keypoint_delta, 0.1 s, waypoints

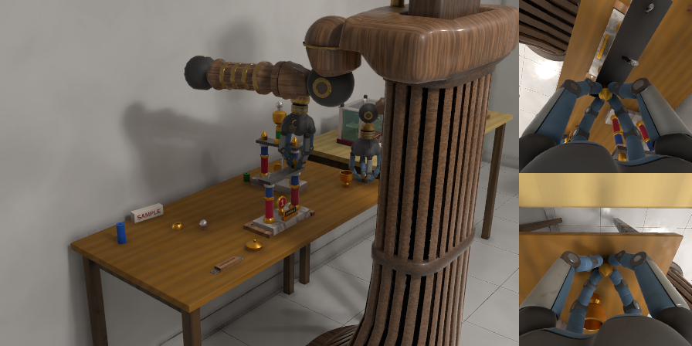R 442 974 2483, 0 100 0, 7 0 -100, 24, tips 0 -21 179, 21 0 179, 0 23 179, -22 1 178. L 125 777 2145, -7 100 -7, -86 -9 -49, 21, tips 0 20 178, 21 -2 179, -3 -20 178, -20 2 177. Base. Camera 1713, 0 36 93, 100 1 0

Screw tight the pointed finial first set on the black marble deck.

R500500500501500486499500514t500504498i496500498m499495498r503500499 L500504499510501513490498488t500485492i476508486m509524486r520490488 B500500500
